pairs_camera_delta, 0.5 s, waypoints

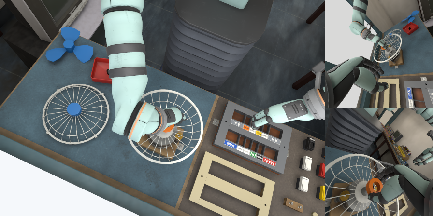R 12 43 619, -10 36 93, 93 -30 22, 35, tips 13 15 104, 20 63 105, 5 62 105. L 253 35 562, -11 36 92, 96 -21 20, 22, tips 12 -22 105, 20 -57 106, 5 -57 105. Base. Camera 756, 11 -36 -93

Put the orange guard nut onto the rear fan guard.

R: position x=-4 y=+7 z=+16 rotation rx=-0.6 ry=-0.2 rz=-0.1 grip=-15 thumb thumb_x=+3 thumb_y=+32 thumb_z=-10 index index_x=-2 index_y=-16 index_z=-4 middle middle_x=+0 middle_y=-15 middle_z=-5 | L: position x=-1 y=+0 z=+0 grip=+1 thumb thumb_x=+0 thumb_y=+0 thumb_z=+0 index index_x=+0 index_y=+0 index_z=+0 middle middle_x=+0 middle_y=+0 middle_z=+0 | base forward=+0 left=+0 turn_left=+0.0
